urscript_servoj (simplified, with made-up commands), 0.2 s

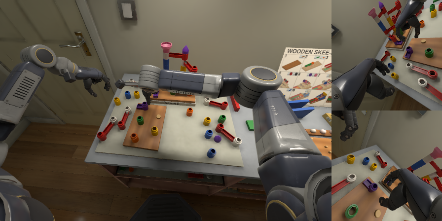R joints 7 87 -92 80 51 -75 76, 560 58 941, 2 3 -100, 100 6 2, 42, tips 15 18 124, 24 76 126, 6 75 125, -10 41 65, -21 39 57. L joints 53 75 -65 75 86 -76 -30, 578 274 980, 0 0 -100, -70 71 0, 42, tips 15 -18 125, 24 -75 125, 6 -76 125, -10 -40 66, -21 -39 59. Torso joints 553. Base. Camera 110 -1 1408, 62 -3 -78, -5 -100 0
right: servoj([0.1177, 1.5160, -1.6017, 1.4001, 0.8830, -1.3032, 1.3310])
right: rq_move(143)
right: set_thumb([0.015, 0.018, 0.124])
right: set_index([0.024, 0.076, 0.126])
right: set_middle([0.006, 0.075, 0.125])
right: set_ring([-0.010, 0.041, 0.065])
right: set_little([-0.021, 0.039, 0.057])
left: servoj([0.9277, 1.3040, -1.1388, 1.3006, 1.5032, -1.3340, -0.5248])
left: rq_move(143)
left: set_thumb([0.015, -0.018, 0.125])
left: set_index([0.024, -0.075, 0.125])
left: set_middle([0.006, -0.076, 0.125])
left: set_ring([-0.010, -0.040, 0.066])
left: set_little([-0.021, -0.039, 0.059])
set_torso([0.553])
set_base([0.000, 0.000, 0.0000])

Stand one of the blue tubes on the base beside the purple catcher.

right: servoj([0.2771, 1.5257, -1.6025, 1.5920, 0.8951, -1.3238, 1.3226])
right: set_thumb([0.015, 0.019, 0.124])
right: set_middle([0.006, 0.076, 0.126])
right: set_little([-0.021, 0.039, 0.059])
left: servoj([0.8127, 1.2945, -1.1669, 1.2276, 1.4605, -1.2637, -0.4942])
left: rq_move(142)
set_torso([0.552])
